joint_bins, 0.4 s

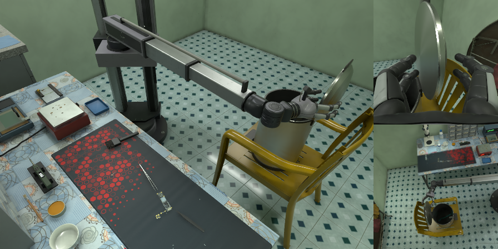R joints -41 287 276 87 -70 -4, 745 918 870, -36 93 -6, 93 36 9, 76, tips 18 -46 147, 18 46 147, -18 46 147, -18 -46 147. Torso joints 553. Camera 1500 387 1457, -74 1 -68, 1 100 0

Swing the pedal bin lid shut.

128 126 126 130 129 123 155 128 128 128 128 128 128 128 128 128 128 128 128 128
